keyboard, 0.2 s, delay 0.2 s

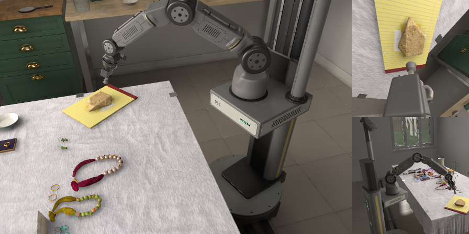R -339 714 1181, -34 94 6, -89 -34 30, 40. Base. Camera 843, -1 62 79, 100 2 0

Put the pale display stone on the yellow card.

> d1 r1
